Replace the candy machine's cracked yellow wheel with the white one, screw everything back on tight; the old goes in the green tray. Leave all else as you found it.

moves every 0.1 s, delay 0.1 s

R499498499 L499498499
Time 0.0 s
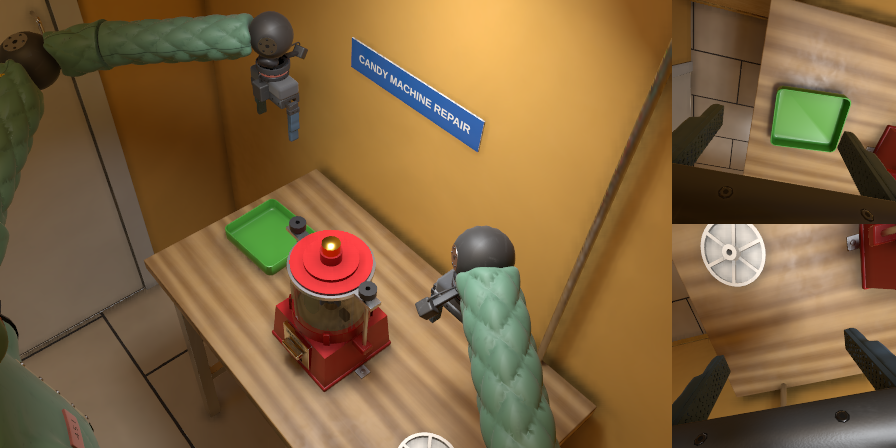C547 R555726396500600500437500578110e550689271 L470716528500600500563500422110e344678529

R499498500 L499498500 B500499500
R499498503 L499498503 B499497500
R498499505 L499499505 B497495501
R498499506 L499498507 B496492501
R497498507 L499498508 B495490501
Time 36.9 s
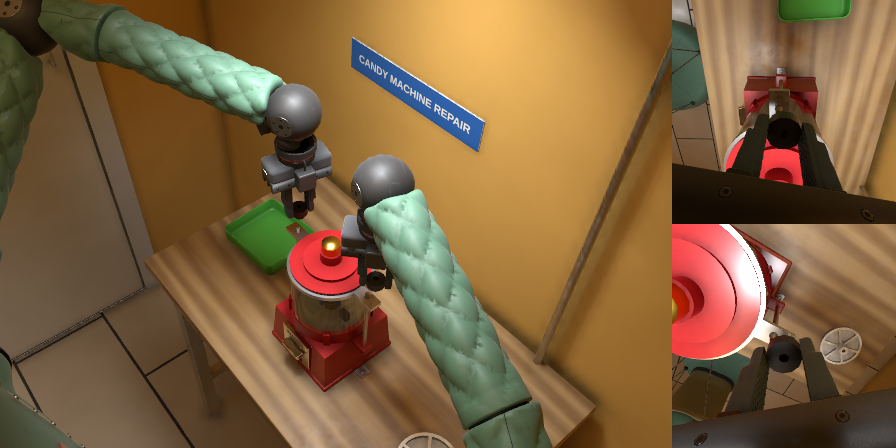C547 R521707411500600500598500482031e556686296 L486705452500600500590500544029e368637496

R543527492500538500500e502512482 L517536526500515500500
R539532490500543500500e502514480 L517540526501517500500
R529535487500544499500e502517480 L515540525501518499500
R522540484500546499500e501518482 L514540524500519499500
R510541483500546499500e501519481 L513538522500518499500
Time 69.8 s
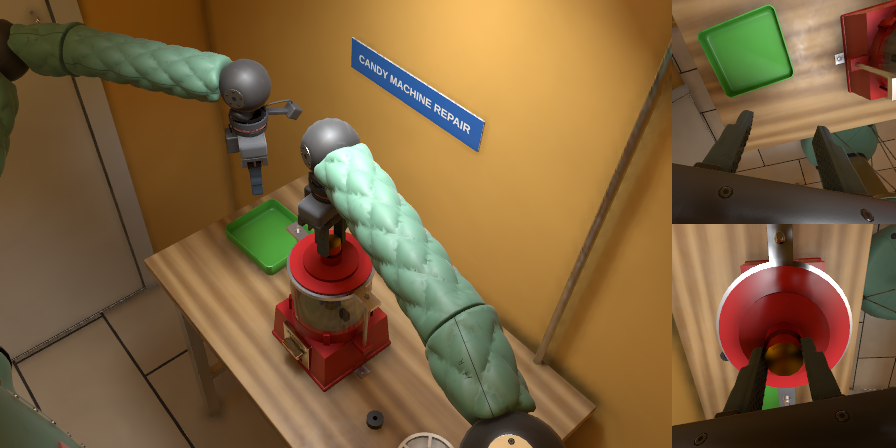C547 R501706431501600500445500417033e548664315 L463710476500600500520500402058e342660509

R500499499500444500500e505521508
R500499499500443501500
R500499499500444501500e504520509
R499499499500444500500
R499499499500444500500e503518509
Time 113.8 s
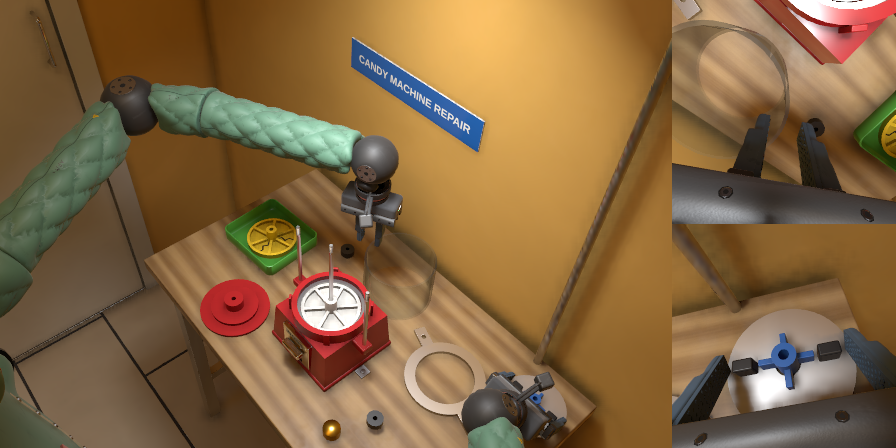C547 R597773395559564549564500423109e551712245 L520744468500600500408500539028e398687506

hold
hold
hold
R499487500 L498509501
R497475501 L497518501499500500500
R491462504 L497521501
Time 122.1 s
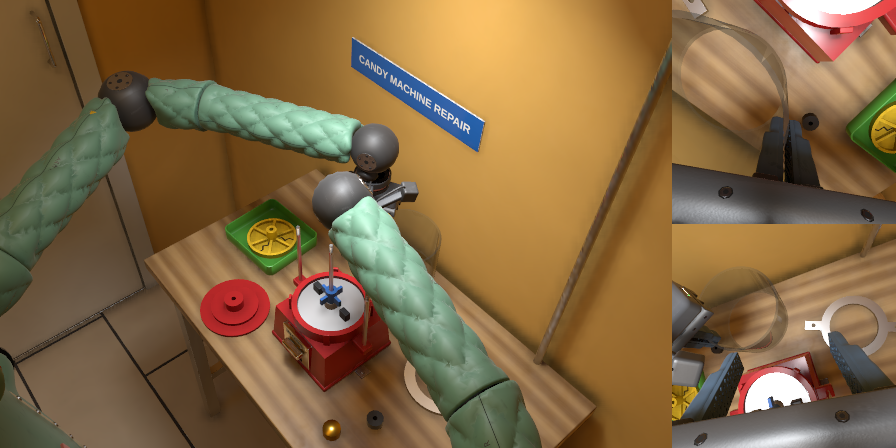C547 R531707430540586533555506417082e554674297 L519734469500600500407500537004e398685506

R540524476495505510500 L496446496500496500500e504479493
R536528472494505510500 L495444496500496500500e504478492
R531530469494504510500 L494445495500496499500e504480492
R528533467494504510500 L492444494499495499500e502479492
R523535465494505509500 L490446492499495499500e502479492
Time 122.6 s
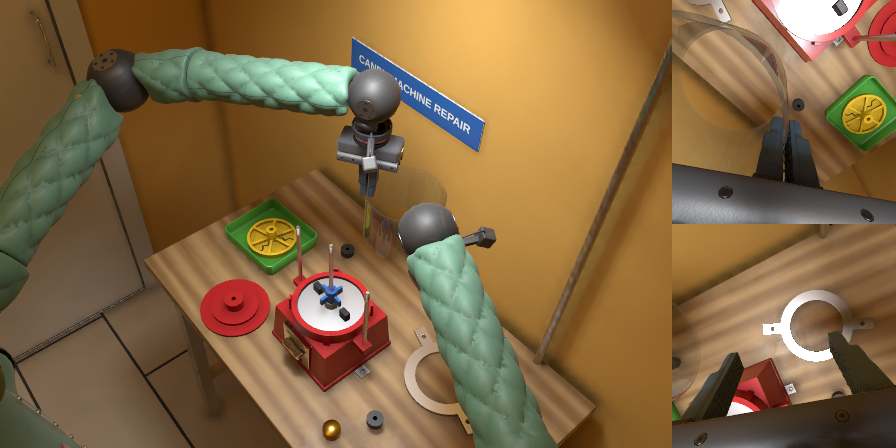C547 R552722415524595520546507412082e556685282 L517705466499600500404499529004e397670502

R519536465493505509500 L488446489500495499500e501478491
R515537466493504509500 L485449487500496500500e500480491
R513541466494504508500 L481451483500496500500e498481492
R509542469494504507500 L477457479500496499500e494479493
R506542473495503506500 L471463474500496499500e484469491
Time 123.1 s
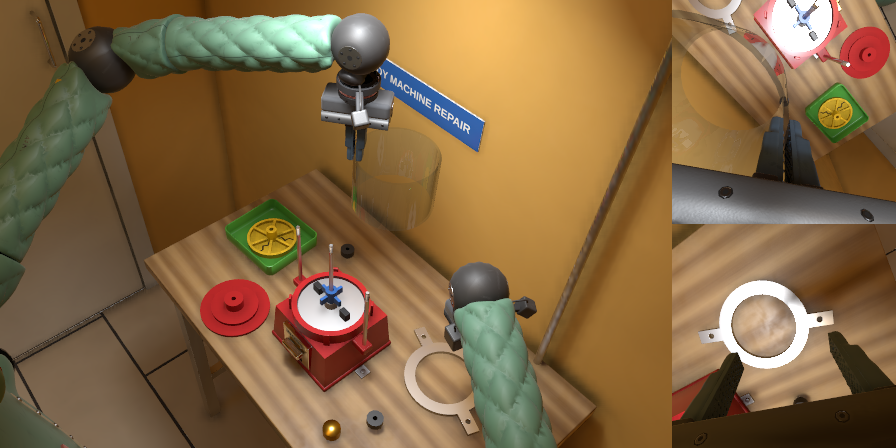C547 R562745396509599507538503408082e556696267 L509678459499600500402499521004e394657498

R503540479496503505500 L465473469500495499500e481472493
R501536485496502504500 L462484465500495499500e482484498
R500528493497501503500 L462498465499496500500e485496503
R499518498498501502500 L464511468499497500500e488503506
R499507500 L468521471499497500500e489506507
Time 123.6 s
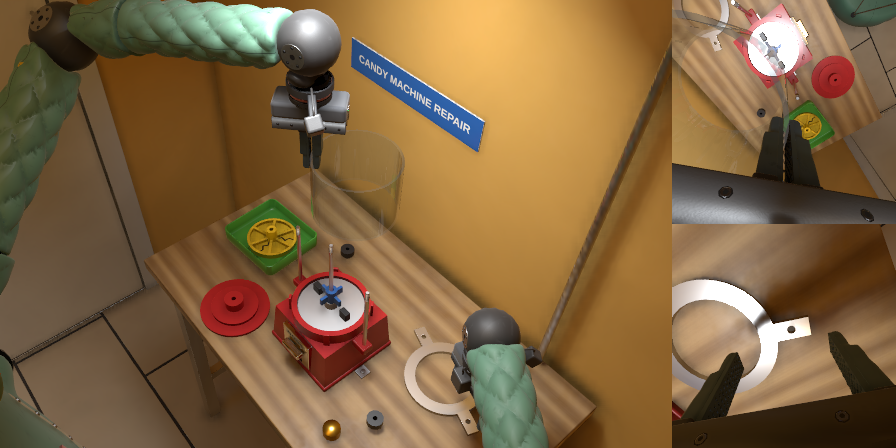C547 R564764387500600500534500406082e555704261 L491670440500600500401500513004e382644496

L476528478e494510508
L487532488499499499500e500516509
L495539496e504521510
L498548500e506524510
L499550500500500500500e507525510
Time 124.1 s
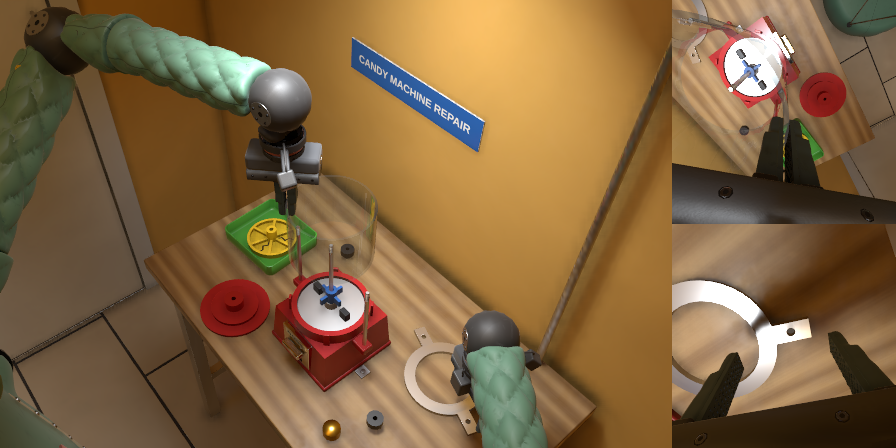C547 R564765387500600500534500406082e556705262 L483689432500600500401500510004e377649500

L498551500e508526510
L498546500e509531511
L498540500e509532511
L499531500e508524507
L499521500
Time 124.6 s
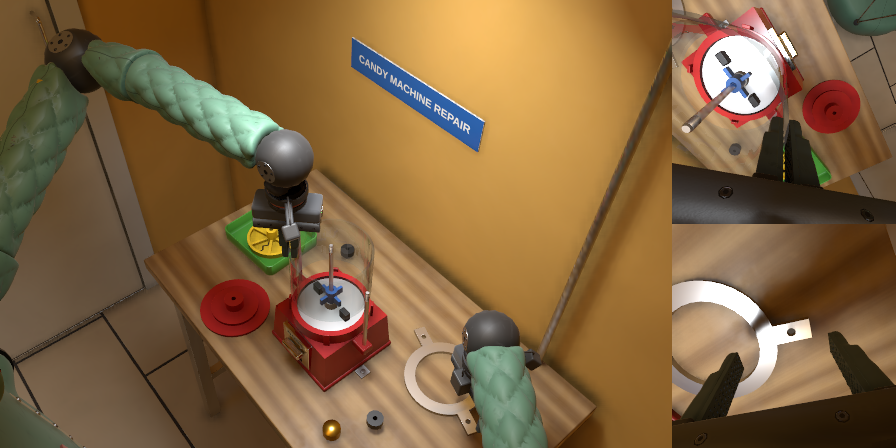C547 R564765387500600500534499406082e555705261 L483715432499600500401499510004e380662505

L499511499
L498503499
hold
hold
hold
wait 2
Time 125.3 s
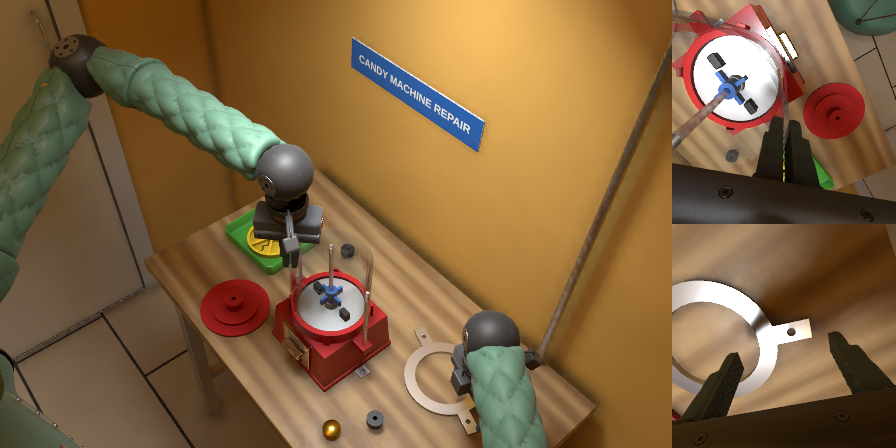C547 R564765387500600500534500406082e555705261 L483720432499600500401499510004e381666506

L499497501
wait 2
L498498500
hold
L499499500
L499500500500500498500
L499502500
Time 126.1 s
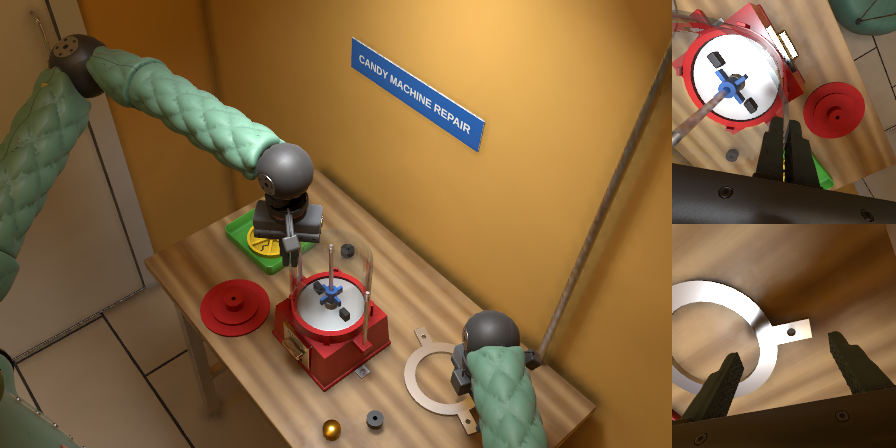C547 R564765387500600500534500406082e555705262 L482720433499600500401499510004e380666506

L499503500
L499503500
L499503500
L498503500
L498503500
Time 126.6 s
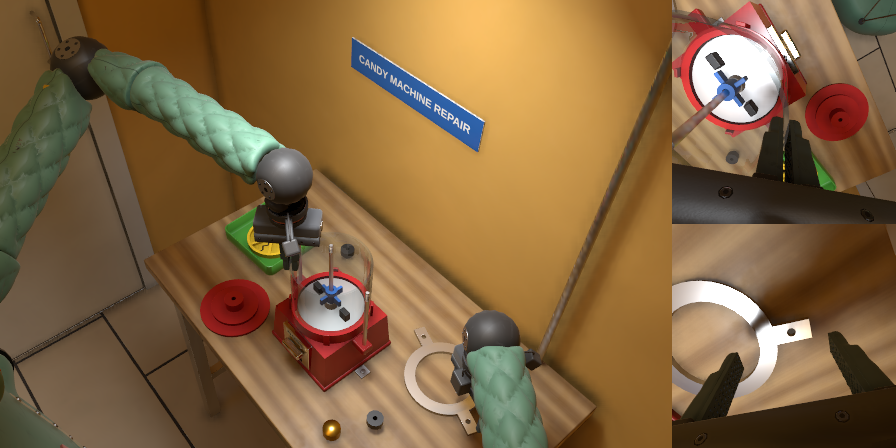C547 R564765387500600500534500406082e555705262 L483722433500600500401500510004e380667507

L499503500
hold
hold
hold
hold
R499508500 L499500500500499500524
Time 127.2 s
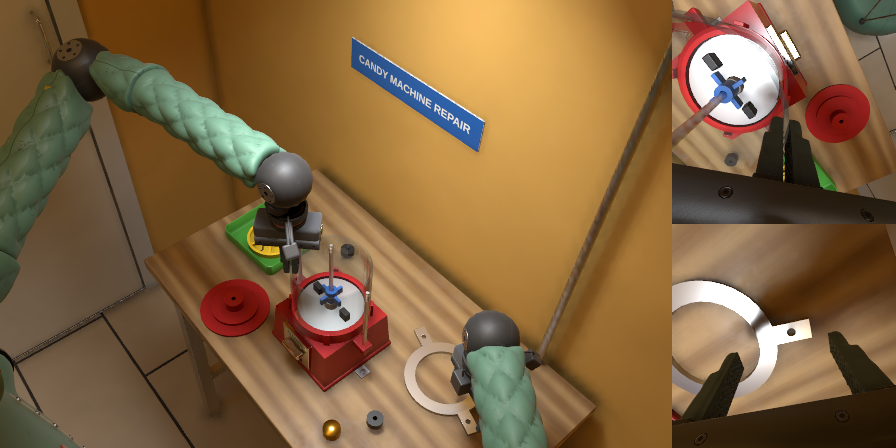C547 R564765387500600500534500406082e555705262 L483724433500600500401500510004e381668507

R499518500
R499522500
R499518500 L499499500
R499513500 L498498500
R499509500e502505505
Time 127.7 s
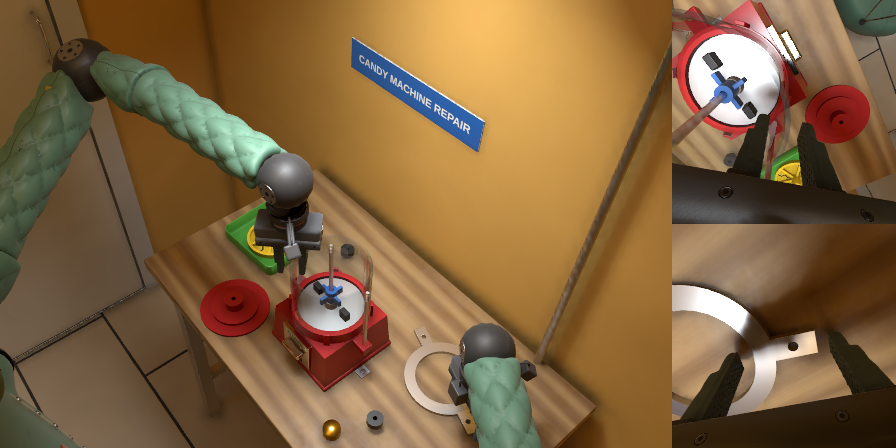C547 R564775387500600499534499406082e556709262 L483724433500600500400500509028e381668507

R499504500e502502505
Re500501505
hold
R499498500500500500469
hold
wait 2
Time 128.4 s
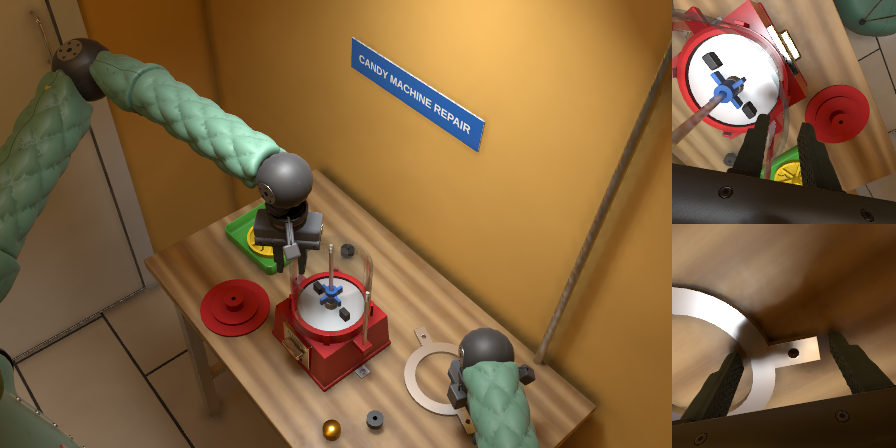C547 R564777387500600500534500406082e556709262 L483724433500600500400500509028e381668507

hold
hold
hold
hold
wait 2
R499487500 L499486500500500500530
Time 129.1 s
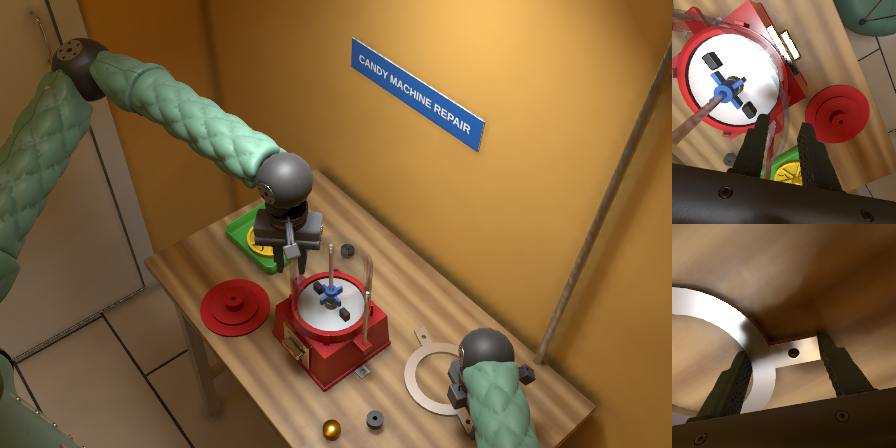C547 R564777387500600500534500406063e556709262 L483724433500600500400500509028e381668507

R499475500 L498473500e501490496
R498461501501498500500 L496467501500498499500e497487496
R497451502501497500500 L493470502500496499500e494489498
R497446504501497500500 L484483507500493500500e488497502
R496445506500496500500 L475497513500489500500e478504507
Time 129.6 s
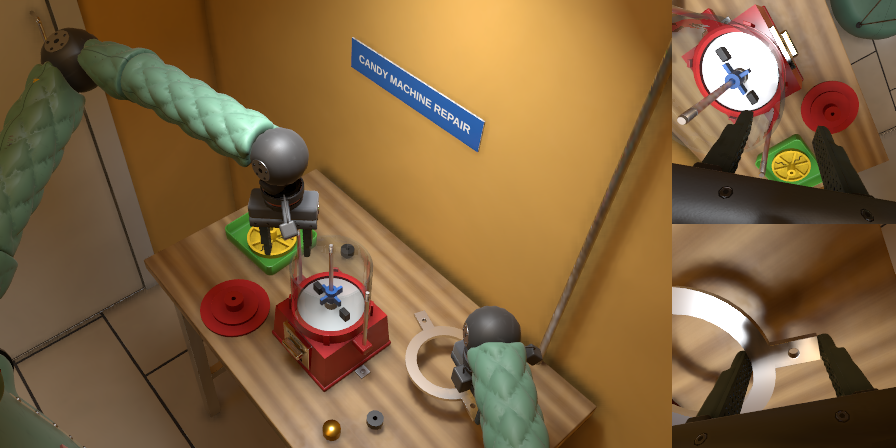C547 R564760388500600500537500407063e555704262 L481711433501600500400501505058e378662506

R495447508500496500500 L467514518499484500500e469511510
R494447510500496500500 L464524520500479500500e464515512
R492447511500495501500 L464532518500476500500e465517511
R489448513501495500500 L467536516500475501500
R487450516501495500500e501481524 L470540515500473501500
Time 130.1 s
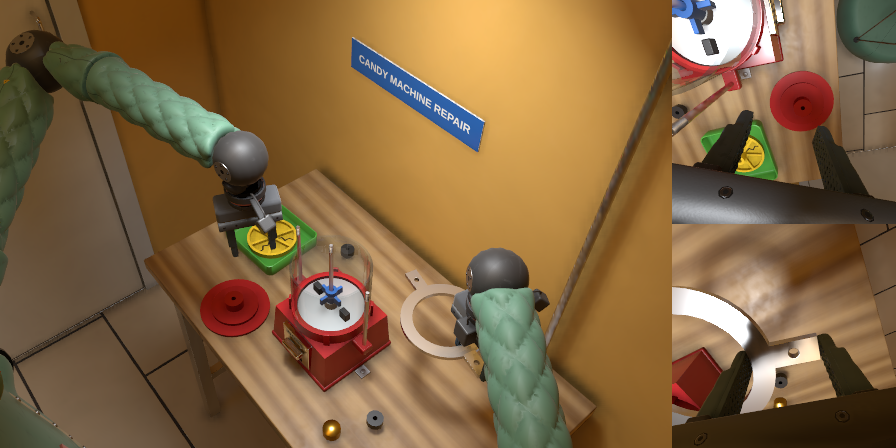C547 R561731393500600499545499411063e555693267 L463723443501600500405501468058e359666511

R483453519500495500500e501481528 L474543513500474500500
R478456522500495500500e500480530 L478546511500475500500
R474460523501495500500e499481531 L483546508500476500500
R468465524501494501500e499484532 L488544505500480500500
R462471523501495501500e499487532 L492539503500484500500
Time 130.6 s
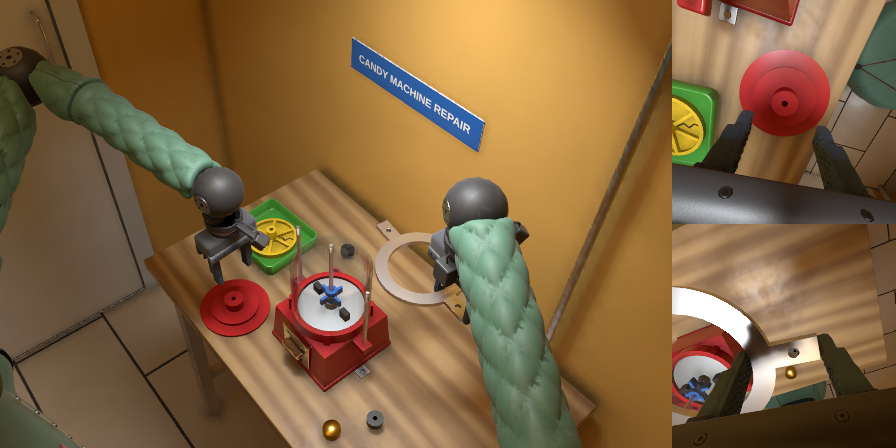C547 R549708404501600499553499415063e555681280 L451748449500600500431500428058e345678515

R457478521501495500500e498488531 L495532501500488500500
R453487517500495500500e498491528 L498523500500492500500
R451496512500496501500e499496524 L499511499
R452505507501496501500e500501519 L500502499
R463514501501497501500e501506512
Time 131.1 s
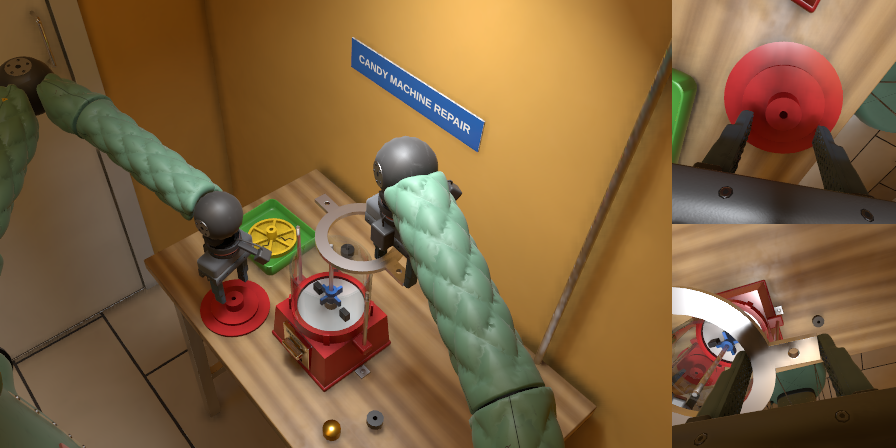C547 R524701414501600499561499421063e553673294 L449762450500600500443500418058e345684516

R474519498501498501500
R486519498
R495515498
R499507499500499500500
R499501499501499500500
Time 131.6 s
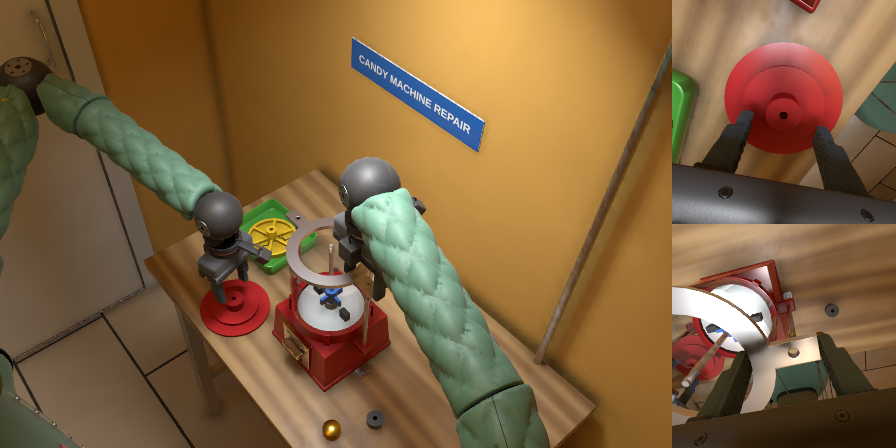C547 R515710414500600500563499422063e554676296 L450762450500600500443500418058e345684516

hold
R499497498501500501500
hold
R500498499
hold
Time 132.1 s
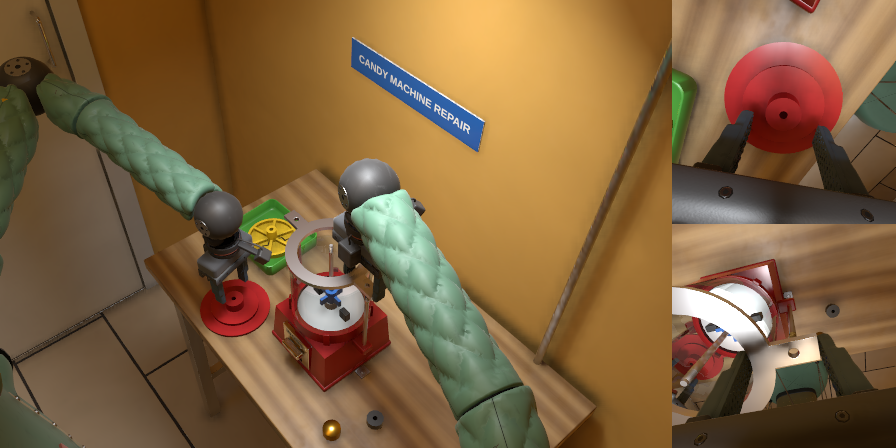C547 R515711414500600500564500423063e554677296 L450762450500600500443500418058e345684516

R500499499 L500499499
R500499498 L501499498
hold
hold
R500498499
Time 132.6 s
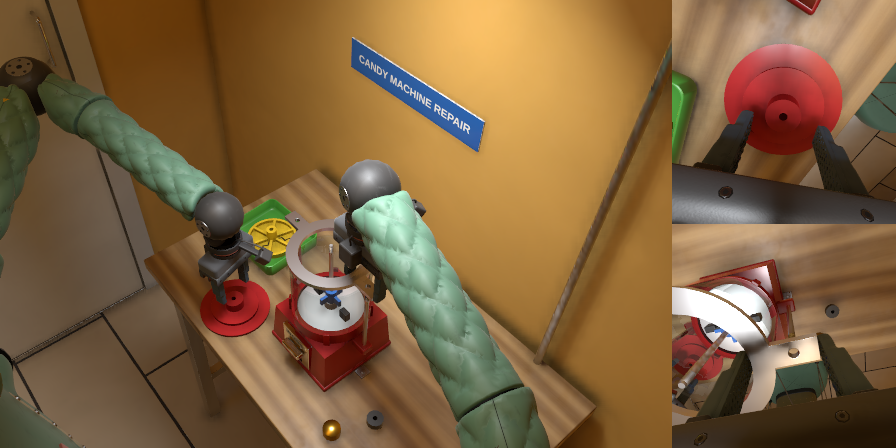C547 R515711414500600500564500423063e554677296 L450762449500600500443500418058e345684516

hold
R499499499
R499501499
R499502499
R500503499
R500503499
R499503499
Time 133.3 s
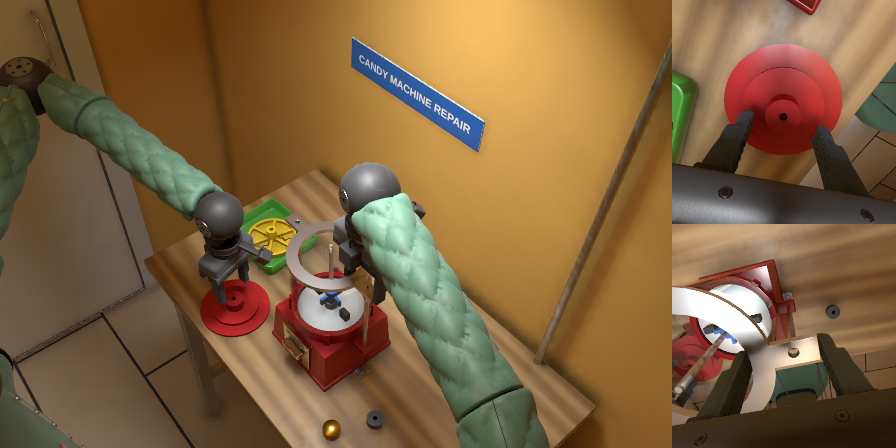C547 R515713414500600500564500423063e555678296 L450762449500600500443500418058e345684516

R499503499
R500503499
R500503499
R499503498
R499502498e500502502
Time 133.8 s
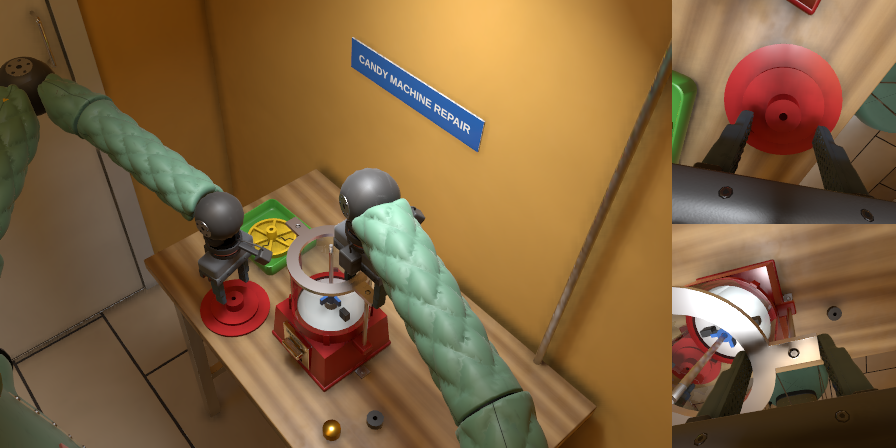C547 R515716414500600500564500423063e555680296 L450762449500600500443500418058e345684516

R500502499
R500503499
R499504499
R499502499
hold
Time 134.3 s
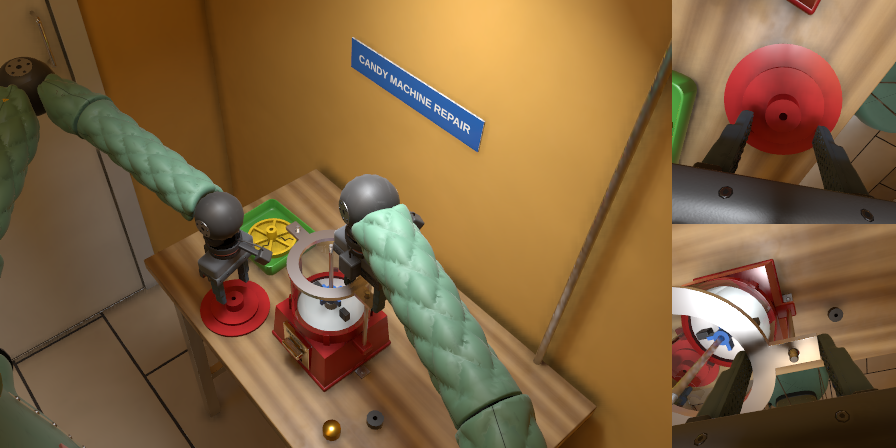C547 R515718414500600500564500423063e555680296 L450762449500600500443500418058e345684516

hold
R500500499500500500519 L498508500
L497517501
L498520500
L500519499
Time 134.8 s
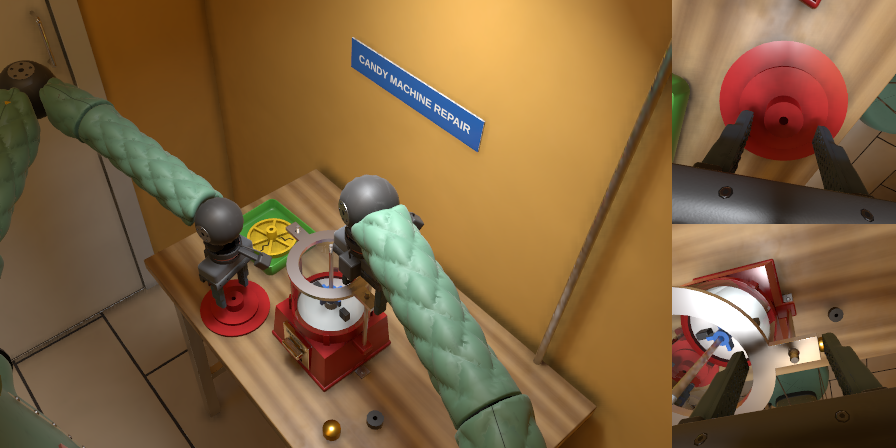C547 R515719414500600500564500423081e555680296 L449767450500600500443500418058e345687517

L500515499e507505501
L499511499e505504501
L500504499
hold
hold
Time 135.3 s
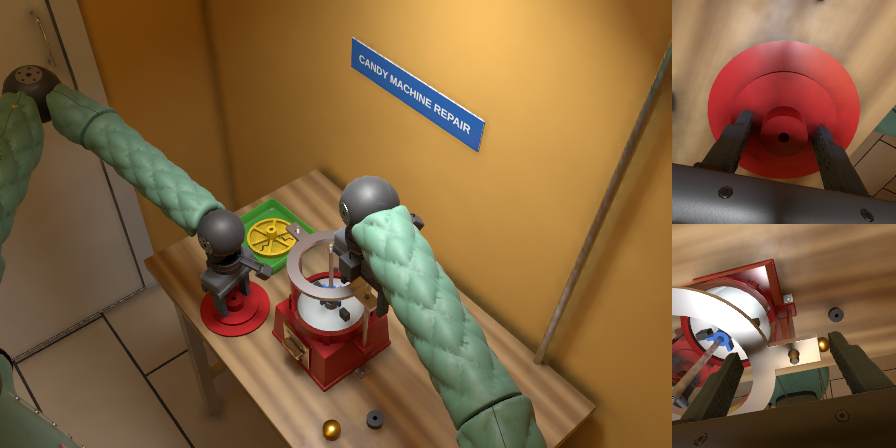C547 R515719414500600500564500423082e555681296 L449774450500600500443500418058e347690517

L499498499501500500467
hold
L500499499
hold
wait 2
R499486499 L500488499500499500500
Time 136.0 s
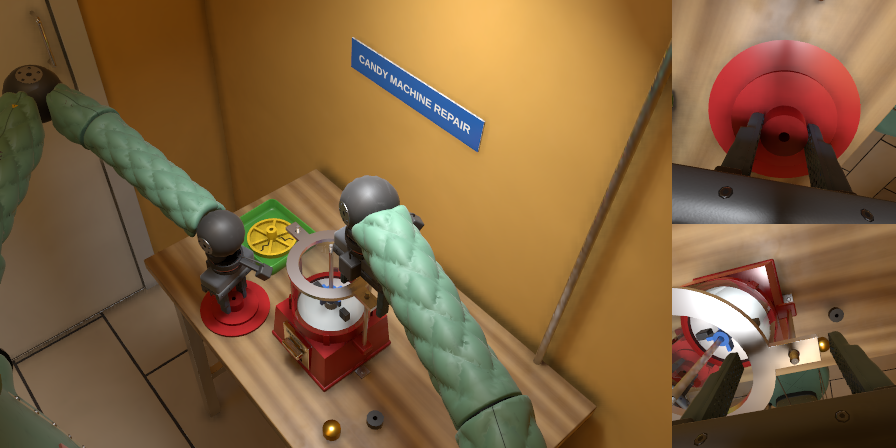C547 R515719414500600500564500423082e555681296 L449774450500600501443501418039e347689517

R498473498500500500468 L500475499500498500500
R491471495500497500500 L500461498500495500500
R482478490500494500500e498491502 L500451497500492500500e497479496
R473493481500491500500e499497495 L502446496500489500500e500474495
R468506471500489500500e502506488 L503444494500487500500e502475494
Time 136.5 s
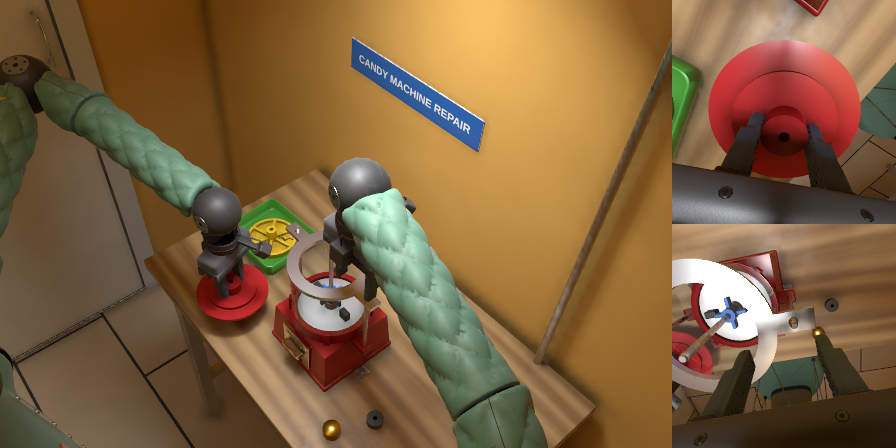C547 R509708411500600500568500427051e554676296 L449756450500600500451500413039e344683516

R473521464500486500500e504516481 L505446492500486500500e505477494
R482531462500484500500e505523475 L507446491500485500500e508475493
R491538465500484501500e505528473 L509448489500485500500e512474492
R496542468500483501500e504531472 L511448487500484500500e515473491
R500545472500483500500e503532473 L514449485500483500500e519471489
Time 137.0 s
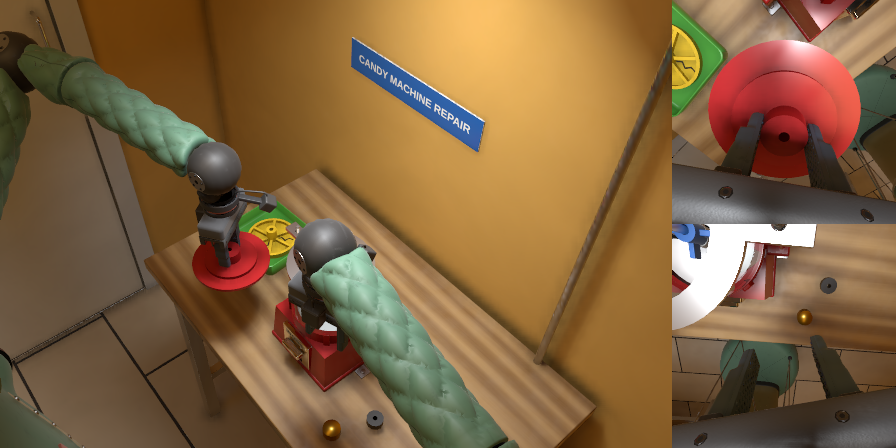C547 R499724393500600500586500449050e556683283 L453727445500600500477500403039e346668512

R503547476500483500500e502532476 L517451483500484500500e523470487
R504549481500484500500e502532480 L521454482500484500500e527471486
R504550485500485500500e501531484 L525457481500483500500e532471484
R503547491500487500500e501528490 L531462481500483500500e536473482
R502541494500490500500e501524495 L536467482500485500500e539475481
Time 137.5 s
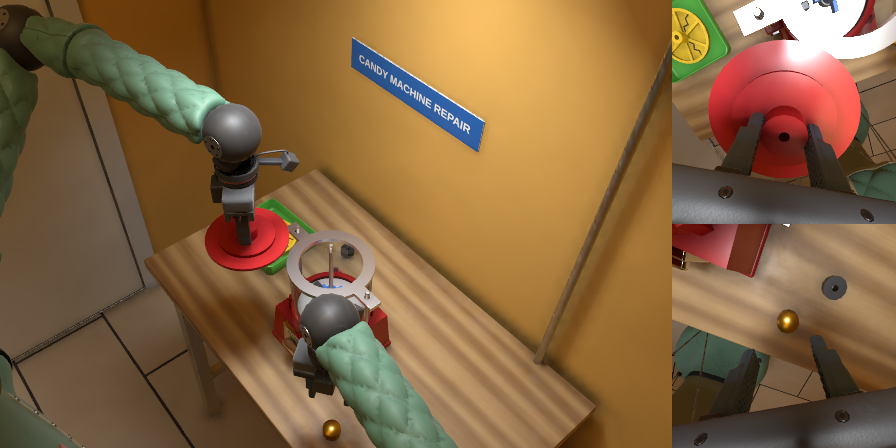C547 R501751382500600500597500478050e557699270 L465702436500600500510500400039e357650504

R500534497500492500500e501520498 L542473484500485500500e544479480
R499523499500495500500 L546479487500485499500e545483480
R499512500 L548488492500487499500e545490481
L547496498500489499500e543496483
L537506503500491499500
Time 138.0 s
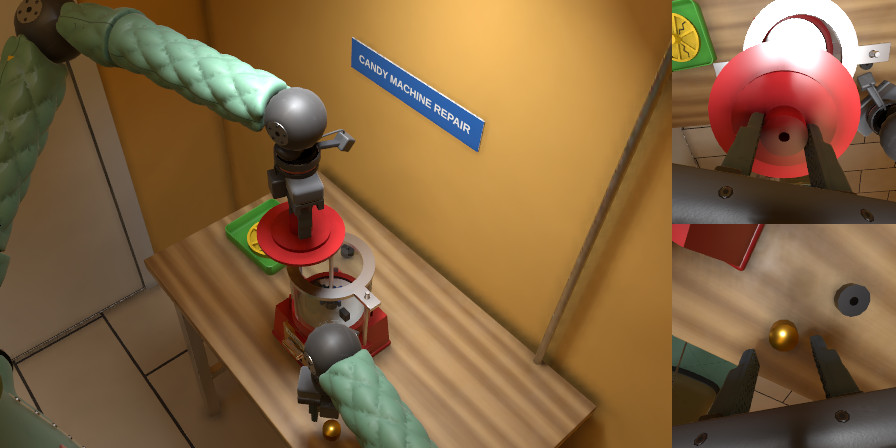C547 R502765381500600500599500488050e557708268 L490691429499600500536500407039e379638493

L526513505500493499500
L513515504500496499500
R498498500 L503514502
L499508500
L498501500500500500500
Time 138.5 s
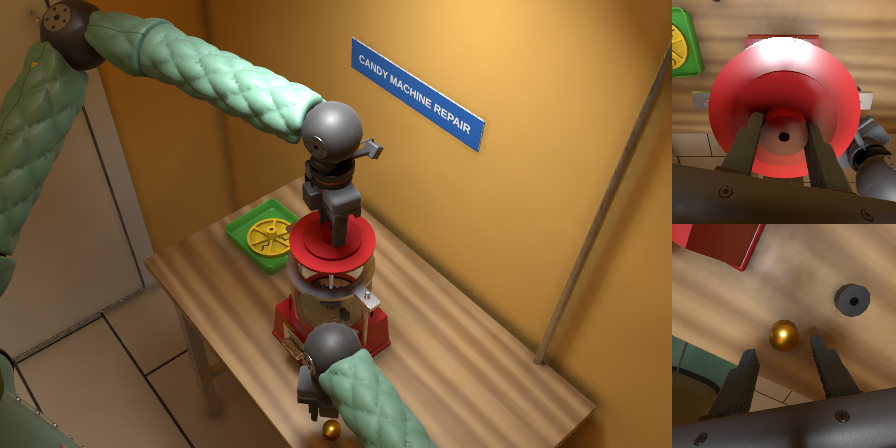C547 R502765381500600500599500488050e557708268 L501699431500600500544500410039e389640491

L498498500
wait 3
L498498501
R498498501 L497498501
L497498501
hold
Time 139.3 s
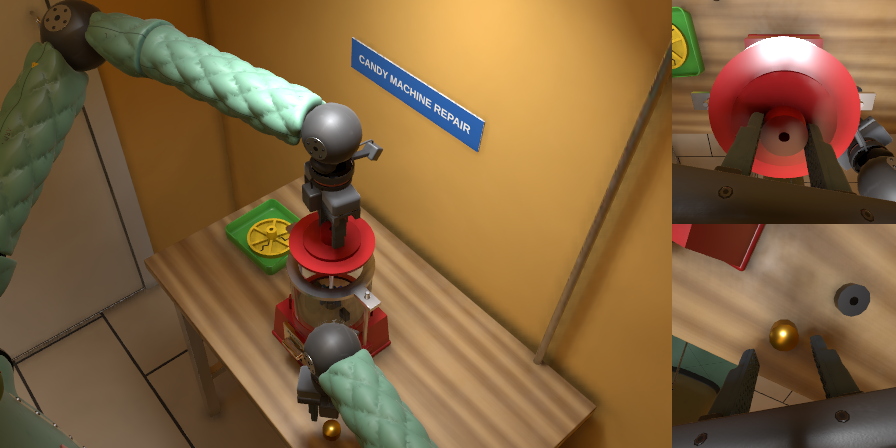C547 R502765381500600500599500488050e557708268 L501699431500600500544500410039e389641491

hold
hold
L499500500
L498501500501500500500
L498502500
L499503500e505502500
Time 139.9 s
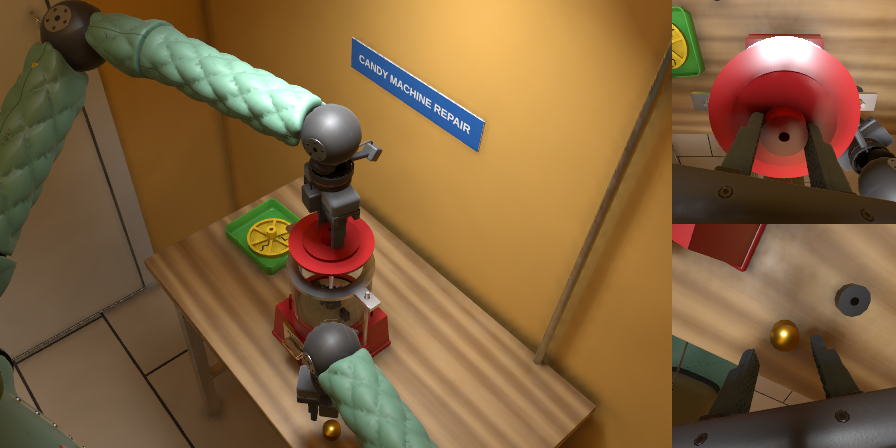C547 R502765381500600500599500488050e557708269 L500700431500600501544501410039e389641491

L499503500
L498503500
L498503500
L499502500
L499501500
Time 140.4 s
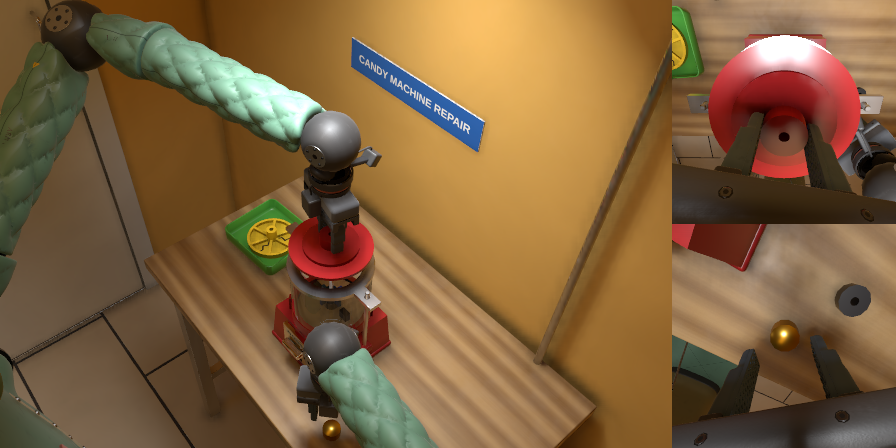C547 R501765381500600500599500488050e557707269 L500703431500600501544501410039e390641491

hold
hold
hold
L498499500
L498501500
L498503500
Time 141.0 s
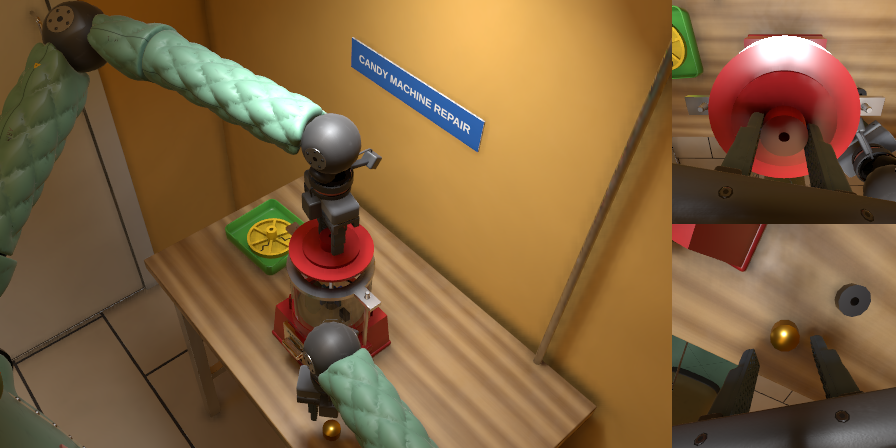C547 R501765381500600500599500488050e557707269 L500704431500600501544501410039e390641491

L498503500
L498503500
L498503500
L498503500
L499504500
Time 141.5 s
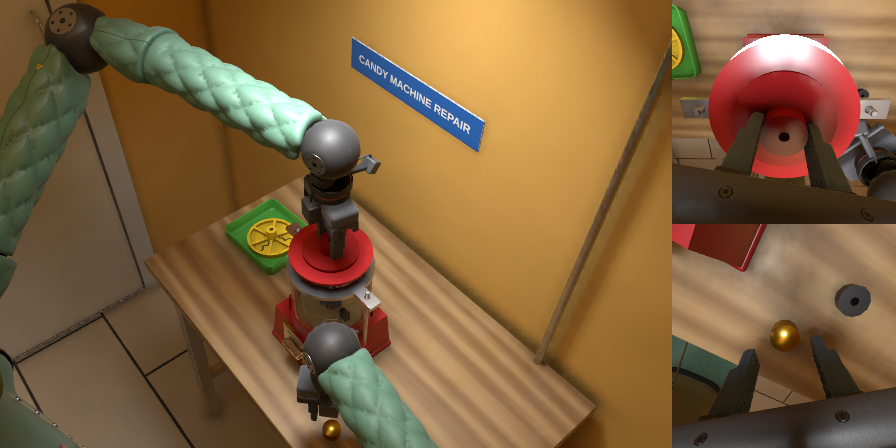C547 R501765381500600500599500488050e557707269 L500706431500600501544501410039e390643492

L499504500
L499503500
L498503500
L498503500
L499503500
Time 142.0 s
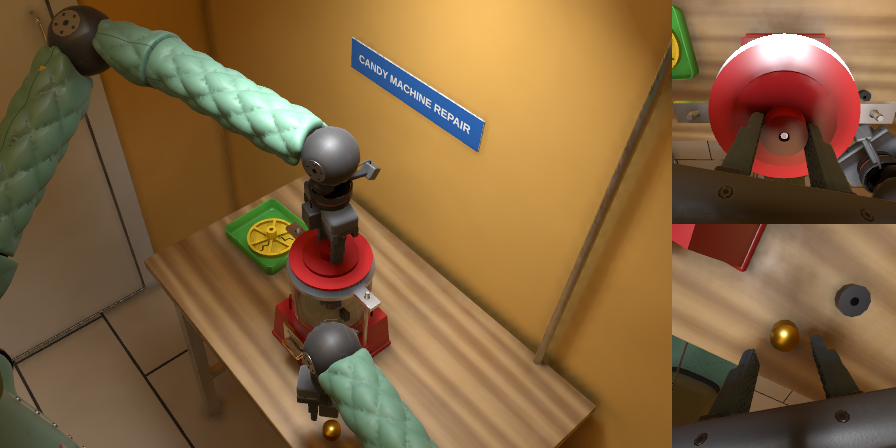C547 R501765381500600500599500488050e557707269 L500710431500600501544501410039e391644493

L499503500e505504500
L498504500e505503499
L498503500
L499502500
hold
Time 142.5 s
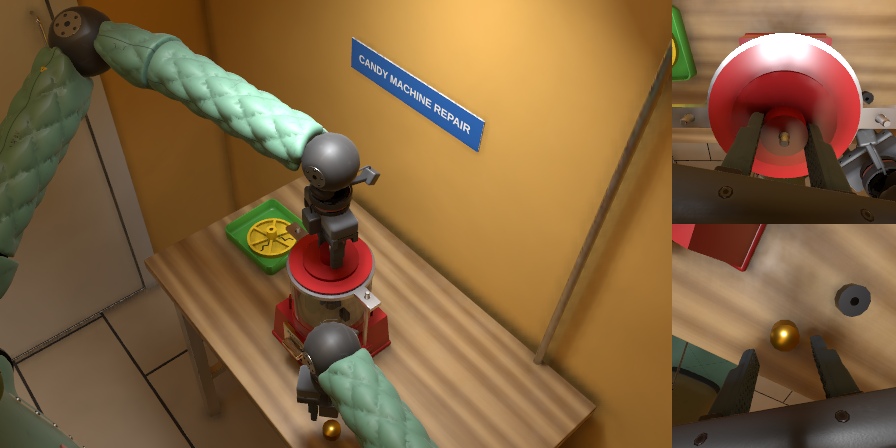C547 R501765381500600500599500488050e557708269 L500712431500600501544501410039e391644493

hold
R499508499 L498499500500500500519
R499518498
R499521499
R499519500
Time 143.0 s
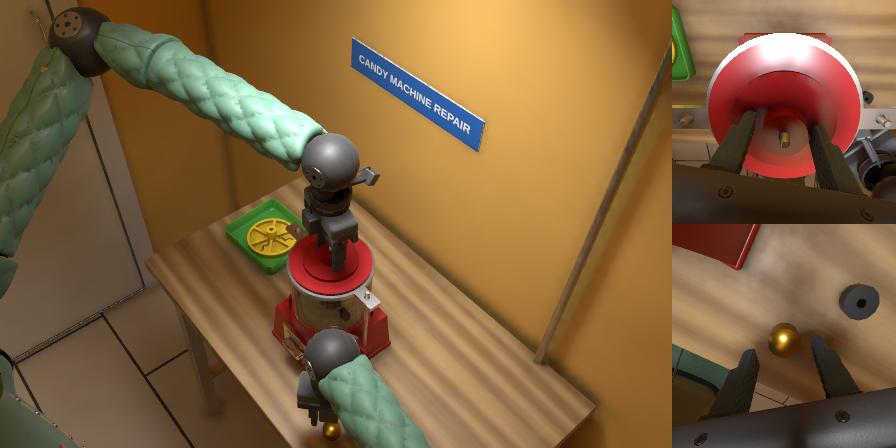C547 R502770380500600500599500488050e557710268 L500713431500600501544501410058e391645493

R498516500
R499511500
R499505500
hold
hold
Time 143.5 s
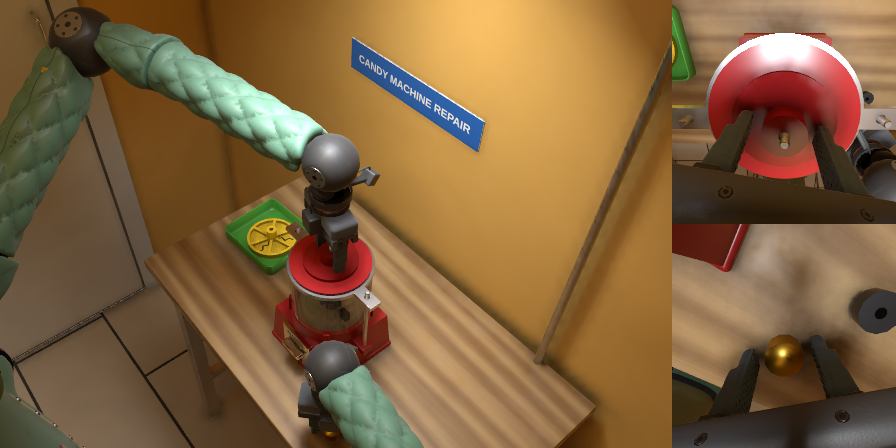C547 R502777380500600500599500488050e557714268 L500713431500600501544501410058e391645493

R499498500500500500471
hold
hold
hold
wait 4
R499488500 L499486500
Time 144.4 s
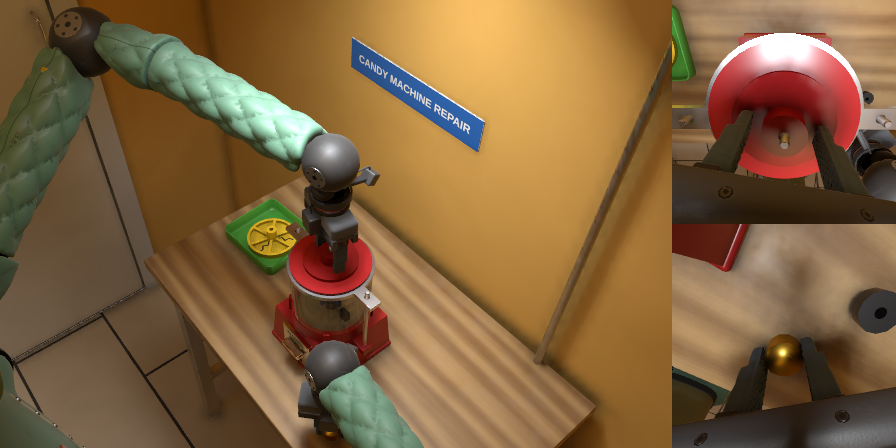C547 R502777380500600500599500488033e557714268 L500713431500600501544501410058e391645493

R499474501e501487502 L499474501
R498459502500499499500e501480504 L499470502500499500500e502499499
R498450504500498500500e501478506 L502475504500498500490e503493495
R499445508500498500500e500476511 L510485514500496500500
R499446511500498500500e500477516 L517498524500494500500
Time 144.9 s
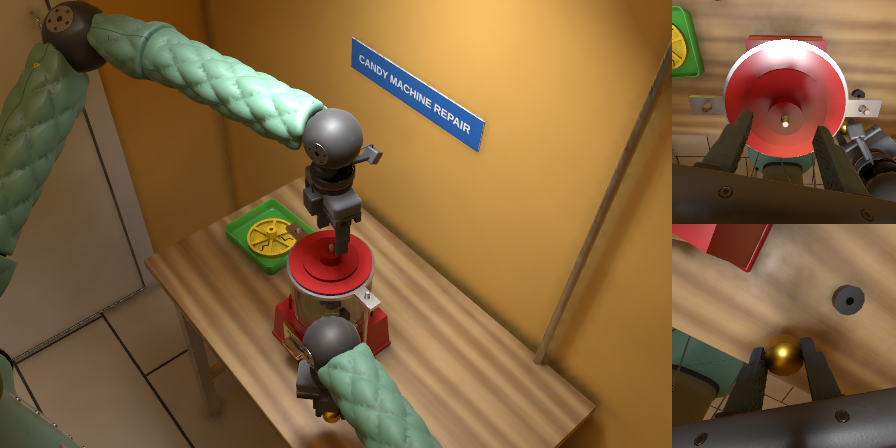C547 R501761381500600500599500489033e557706269 L501702432500600501546501411058e390641491

R499448516500498500500e501477518 L519511534500491500500
R499447520500498500500e500475524 L520520541500489499500
R498449523499497500500e500477529 L516526542500487499500
R498449526500497500500e499478531 L511529543501486500500
R498452529500498500500e499479532 L507530542501485500500
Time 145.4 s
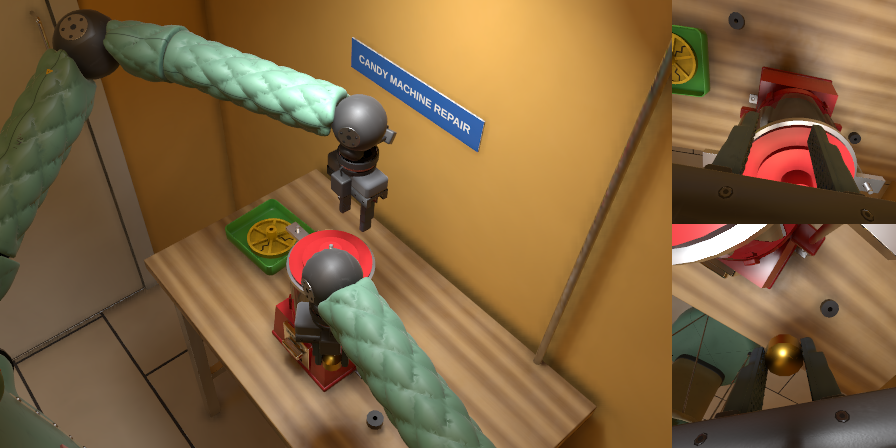C547 R501730392500600500600500494033e557691279 L512711453499600500563500423048e392646493

R498454531500498500500e498480535 L504532539500485499500
R498456534500497500500e496480539 L500535538500485499500
R498458537501497499500e495483540 L497536537500485499500
R498461539501498499500e493483542 L495538534501485499500
R498464540500498500500e492484542 L493540531501486500500
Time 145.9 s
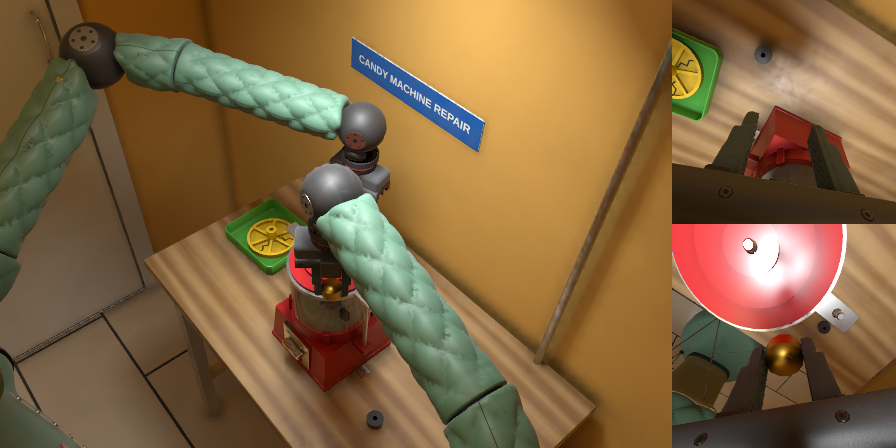C547 R501706411500600500600500499033e555678298 L513731474500600500583500444048e390655499

R499472538500498500500e492489540 L493542526500487500500
R499481534e492493536 L492544522500488500500
R499495527501499499500e495500527 L493541516500489499500
R499506519e498507520 L495538510500491499500
R499513508e501511511 L497529504501494500500
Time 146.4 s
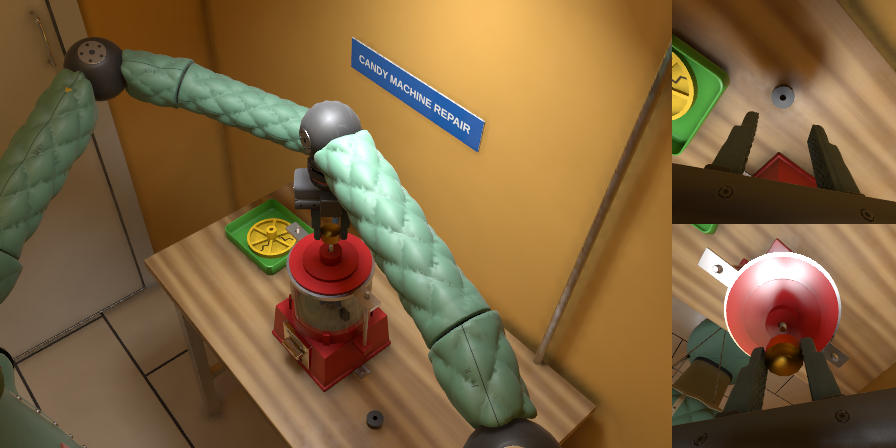C547 R500697430500600500600500502033e550671317 L509755487500600500594500465048e388666504

R500514501e503512504 L498523501501496500500
R501508498 L500510499
hold
hold
hold
